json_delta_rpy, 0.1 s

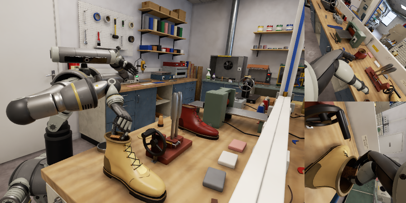R 443 -556 164, -29 -41 -86, 81 -59 0, 15, tips 14 19 104, 15 55 105, 5 38 53, -9 36 47, -18 35 43. L 490 47 363, 22 -89 -39, -89 -35 30, 81, tips 13 10 103, 18 -89 104, 3 -89 105, -11 -90 102, -24 -88 86. Camera 473 -1162 441, 14 96 -23, 99 -13 5

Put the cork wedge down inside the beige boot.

{"right": {"position": {"x": -0.1, "y": 0.0, "z": 0.0}, "grip": 0.00}, "left": {"position": {"x": 0.0, "y": -0.1, "z": 0.0}}}
